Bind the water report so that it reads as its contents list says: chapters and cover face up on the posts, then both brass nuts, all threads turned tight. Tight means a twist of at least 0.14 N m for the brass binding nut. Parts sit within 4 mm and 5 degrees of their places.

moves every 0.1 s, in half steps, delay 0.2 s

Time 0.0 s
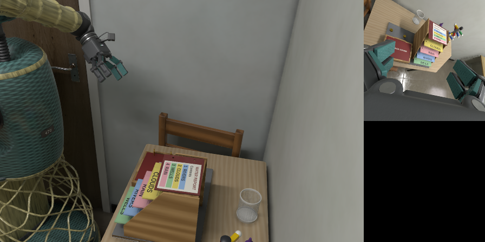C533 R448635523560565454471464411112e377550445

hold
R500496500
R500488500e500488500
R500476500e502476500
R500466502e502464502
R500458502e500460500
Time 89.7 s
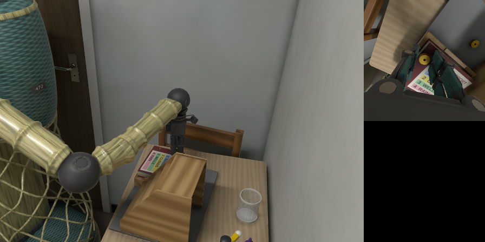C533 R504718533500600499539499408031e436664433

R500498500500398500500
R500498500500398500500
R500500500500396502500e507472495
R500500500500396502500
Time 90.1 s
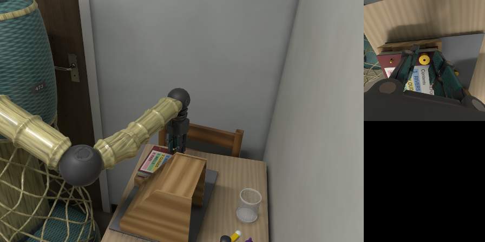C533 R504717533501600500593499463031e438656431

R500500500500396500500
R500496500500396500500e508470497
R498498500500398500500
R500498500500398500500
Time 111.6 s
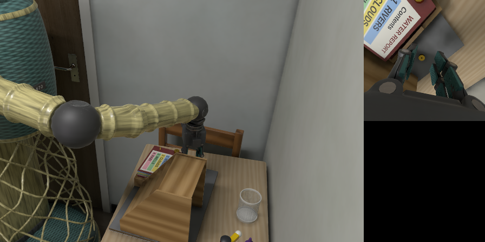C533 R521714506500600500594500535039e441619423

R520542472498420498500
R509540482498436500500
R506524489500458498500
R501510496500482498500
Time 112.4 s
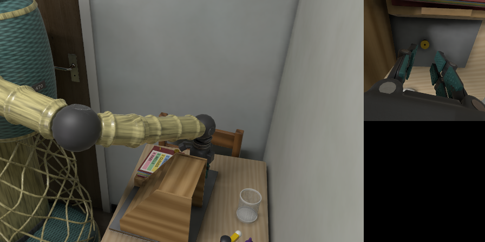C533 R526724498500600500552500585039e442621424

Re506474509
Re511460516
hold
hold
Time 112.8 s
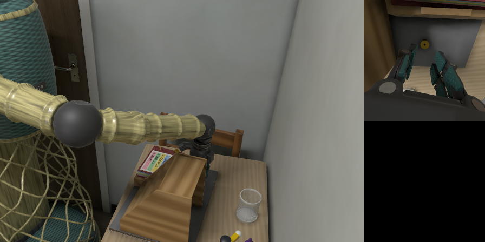C533 R526724498501600500552500585039e443616426

hold
hold
hold
R498500502
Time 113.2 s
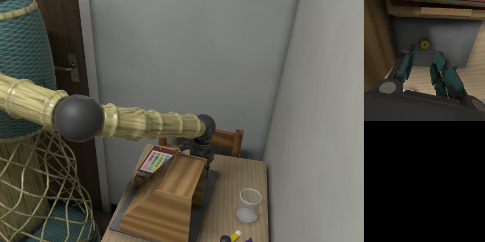C533 R526724498500600500552500585039e443615426

R492512503
R487526504e505496505
R481534505e505500507
R481536507e500510502
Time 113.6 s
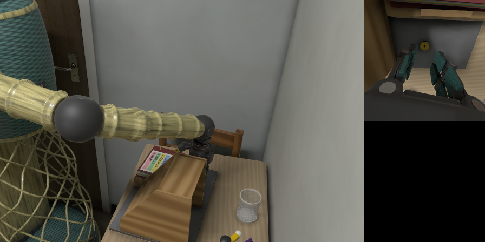C533 R524728499501600500552500585039e443615427

R487532504
R490526502
R496518501
R498516500
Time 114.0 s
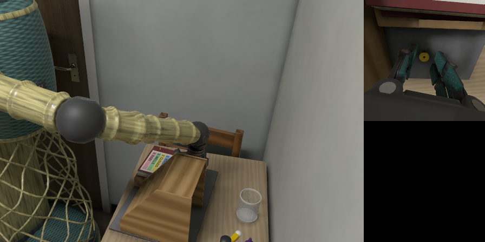C533 R521734500500600500552500585039e443618427

R500510500
hold
hold
R500498500500500500461
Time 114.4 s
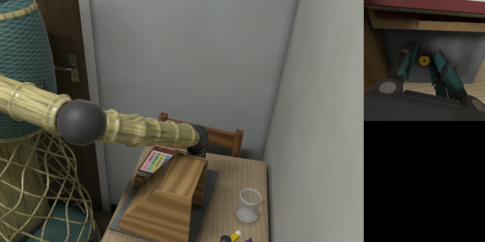C533 R521736500500600500552500585039e444619428

R500500500
hold
hold
hold
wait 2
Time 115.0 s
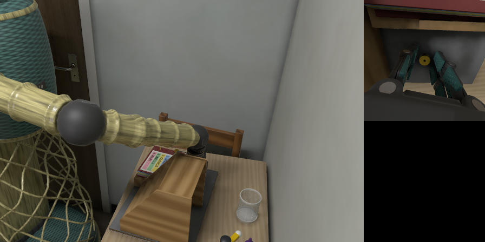C533 R521736500500600500552500585019e444619428

hold
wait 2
R500478502500488500500
R498454502500474500500
R498428500500460500500
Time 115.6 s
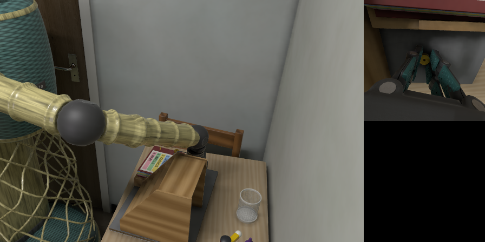C533 R521733500501600500547500589018e443618427

R496414503500450500500
R487410516498444502500
R473420535498444502500
R459452556500444500500
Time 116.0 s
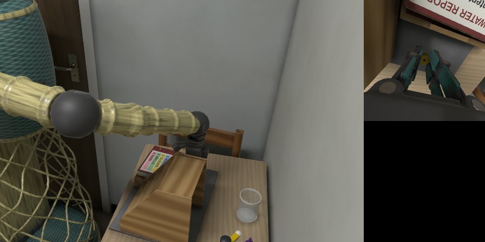C533 R520717501501600500515500599018e442608424

R445482572500444500500
R440496579498444500500
R439500581500444502500
R437502582500444502500
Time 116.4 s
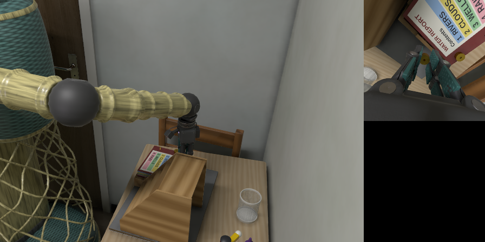C533 R509711515501600499472501596018e443603427

R438502579500446500500
R442506577500444500500
R446512568500446502500
R460514551500456502500
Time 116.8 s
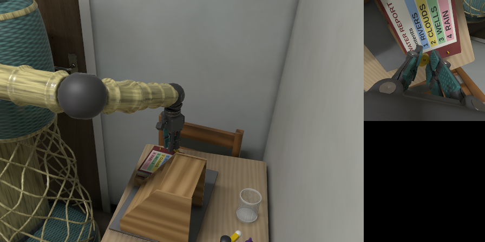C533 R494712535501600500431501572018e446603434

R473512535500470500500
R487508516500484500500
hold
hold
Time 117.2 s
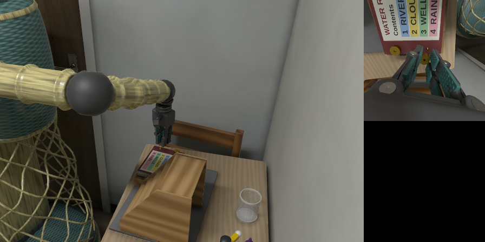C533 R489714541500600500418501557018e448605440

hold
R492504489
R487510480
R489512482
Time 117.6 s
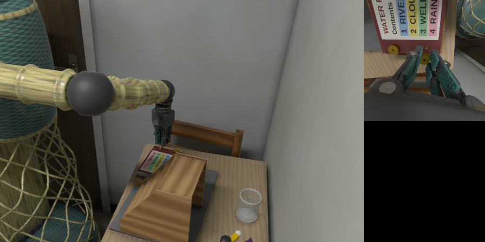C533 R488715540500600500418501557018e448605439

R494512491
R498514498
R500518500
R500518500
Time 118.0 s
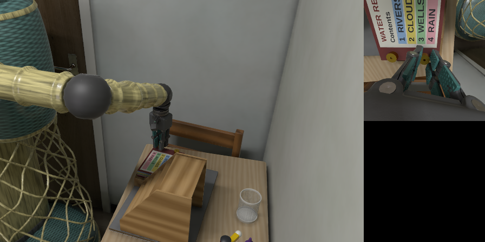C533 R487717538500600500418501557018e447605437

hold
hold
R500504502500522500500
R500504502500548500500
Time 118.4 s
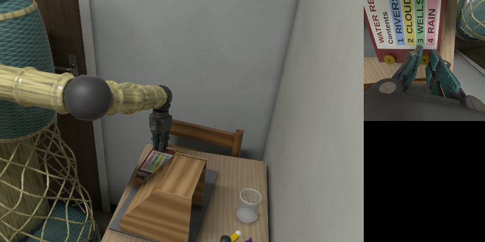C533 R487718538500600500418500557018e447607437

R500504502500574500500
R500504502502594500500
R500504502502600500500
R500504502500602500500
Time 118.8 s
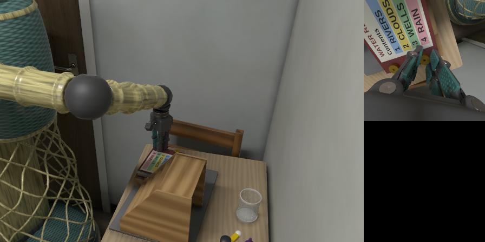C533 R487718538500600500466500594018e447606437

R500504502500602500500
R500504502500604500500
R500504502500604500500e500504498
R500504502502602500500
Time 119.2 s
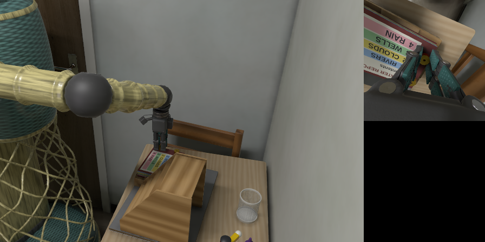C533 R487718538500600499541500591018e447605438

R500504502502602500500
R500504502500602500500
R500504502500604500500
R500504502500602500500
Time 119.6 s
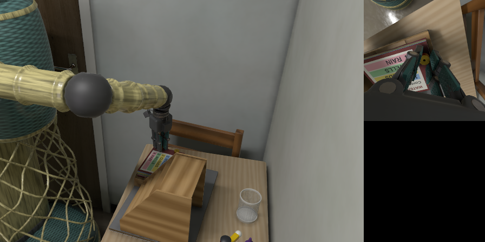C533 R487718538500600500593500536018e447605438

R500504502500602498500
R500504502500602498500e500502498
R500504502502602500500
R500504502502604500500
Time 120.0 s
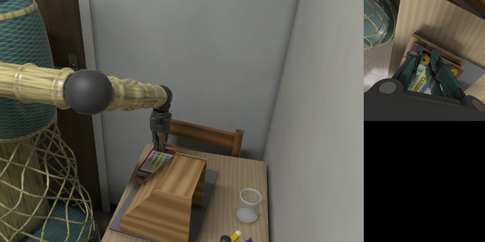C533 R487718538500600499592500461018e448604438

R500504502500604500500
R500502502500602500500
R500502502500602500500
R500502502500602500500
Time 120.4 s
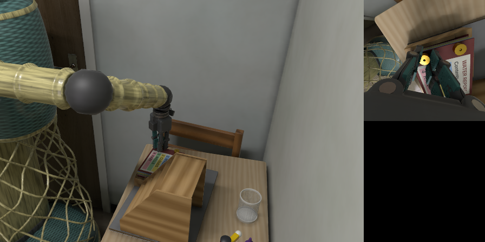C533 R487718538500600500547500412018e448603439

R500502502500604498500
R500502502500602498500
R500502502502602500500
R500502502502604500500
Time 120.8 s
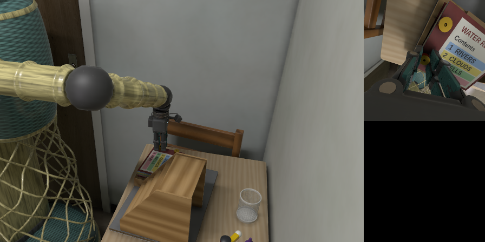C533 R487718538500600499472500404018e448601440

R500502502500602500500e500498502
R500502502500602500500
R500502502500602500500
R500502502500588500500
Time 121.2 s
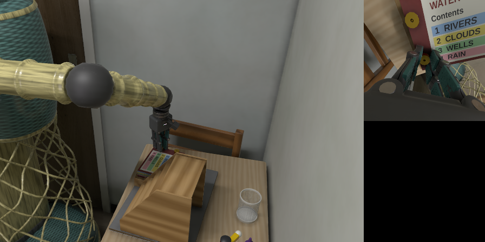C533 R487718538500600500413500451018e448600440

R500502502500568500500
R500502502500540500500
R500502502500516498500
hold
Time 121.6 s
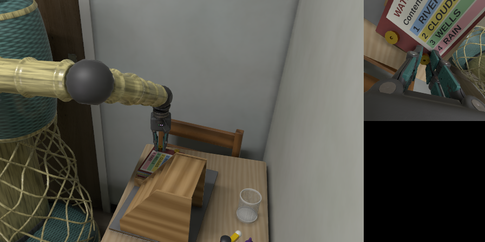C533 R487718538500600500400500500018e448598442

hold
R500500502500478500513
R500500502500452500500
R500500502500428500500
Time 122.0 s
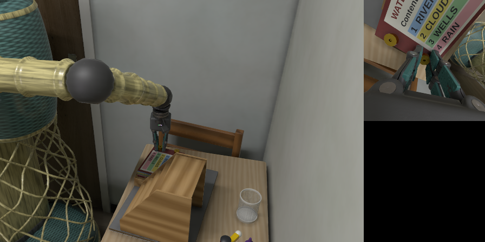C533 R487718538500600499400500490018e448598442

R500498502500410500500
R500498502500402500500
R500498502500400500500
R500498502500400500500
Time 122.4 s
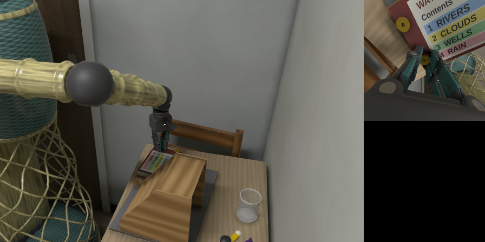C533 R487718538500600500428500430028e448600440

R500498500500402500500
R500500500500402500500
R500500500500400500500
R500500500498400500500
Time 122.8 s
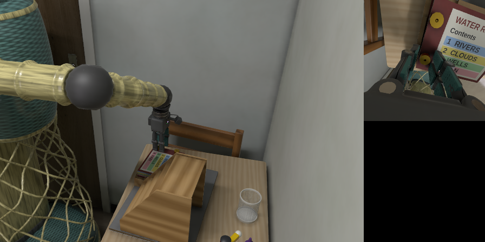C533 R487718538500600500496500400031e448601439

R500500500498402500500
R500500500500402500500
R500500500500402500500
R500500500500402500500
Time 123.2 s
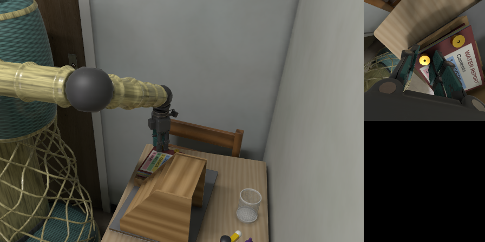C533 R487718538500600500558500419031e448603439

R500500500500402500500
R500498500500402500500
R498498500498402500500
R500500500498402500500
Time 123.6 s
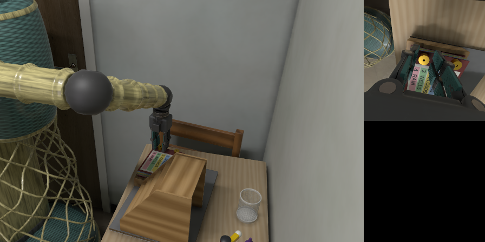C533 R487718538500600500599500489031e447604438

R500500502500402500500
R500500500500402500500
R500500500500402500500
R500498500500404500500
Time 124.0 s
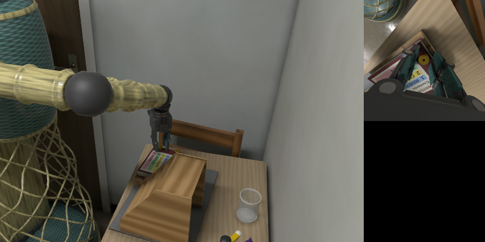C533 R487718538500600500580500560031e447605438

R500498500498420500500
R500500500498446500469
R500500500500492500500
R498500500500536500500
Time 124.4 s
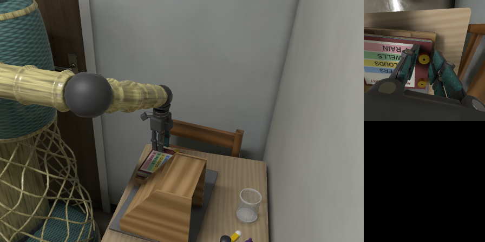C533 R487718538500600500542500591029e447605438

R500500502500572500500
R500500502502592500500e500504498
R500500502502600500500
R500500502500602500500
